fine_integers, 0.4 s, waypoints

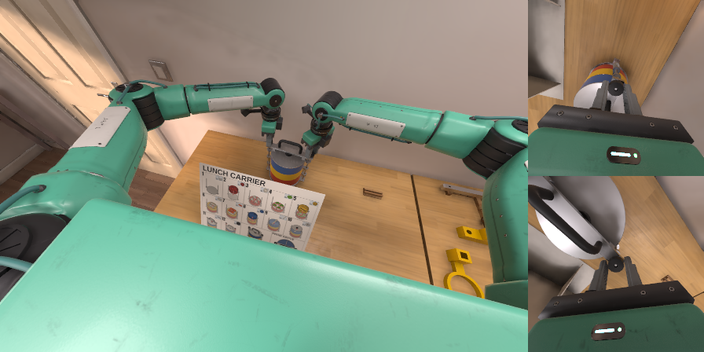R 610 -53 202, 0 0 -100, 77 -63 0, 30. L 633 123 203, -1 0 -100, 100 7 -1, 27. Base. Camera 125 18 740, 52 13 -84, 25 -97 0
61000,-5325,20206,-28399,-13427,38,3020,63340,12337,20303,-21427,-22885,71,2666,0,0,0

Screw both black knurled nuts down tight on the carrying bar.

61043,-5381,20113,-28400,-13421,48,4169,63368,12350,20299,-24938,-18983,67,2067,0,12,4
